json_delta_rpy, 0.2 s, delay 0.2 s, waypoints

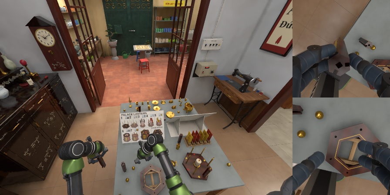R 477 -30 1009, 7 3 -100, 35 -94 -1, 46, tips 0 -32 145, 12 31 147, -12 31 147. L 461 230 1156, 15 9 -98, 50 -87 0, 17, tips 0 17 146, 12 -16 146, -12 -20 146. Base. Head -6 38. Camera 119 -9 1841, 78 -9 -61, -11 -99 0

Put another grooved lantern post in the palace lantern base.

{"right": {"position": {"x": 21.1, "y": 124.8, "z": -18.1}, "rotation": {"roll": 1.5, "pitch": -3.9, "yaw": 23.3}, "thumb": {"thumb_x": 0.0, "thumb_y": 0.4, "thumb_z": 0.0}, "index": {"index_x": 0.0, "index_y": 0.1, "index_z": -0.1}, "middle": {"middle_x": 0.0, "middle_y": 0.1, "middle_z": -0.1}}, "left": {"position": {"x": 0.0, "y": 0.1, "z": 0.1}, "grip": 0.02, "thumb": {"thumb_x": 0.0, "thumb_y": -7.8, "thumb_z": -2.4}, "index": {"index_x": 0.0, "index_y": 2.5, "index_z": -0.6}, "middle": {"middle_x": 0.0, "middle_y": 10.4, "middle_z": -3.2}}, "base": {"forward": 0.3, "left": 0.1, "turn_left": 0.0}}
